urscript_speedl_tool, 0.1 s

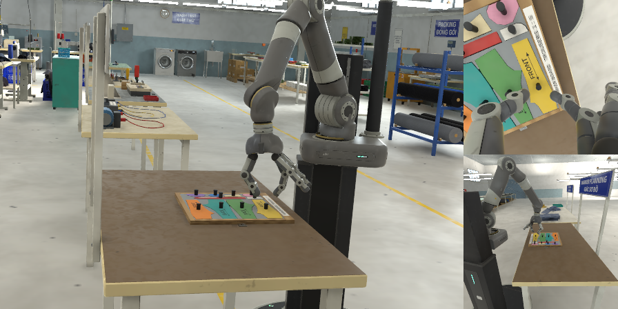R 134 449 1846, 13 99 -3, 97 -13 -20, 39, tips 0 -33 176, 30 120 161, 0 29 178, -30 120 161. Base. Camera 524, 1 19 98, 100 -6 0

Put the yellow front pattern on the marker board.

speedl(in_tool([0.001, 0.024, -0.174, 0.00, 0.00, 0.00]), a=5)
rq_move(192)
set_thumb([0.000, 0.013, 0.000])
set_index([0.000, 0.000, 0.000])
set_middle([0.000, 0.000, 0.000])
set_ring([0.000, 0.012, -0.007])
set_base([0.000, 0.000, 0.00])
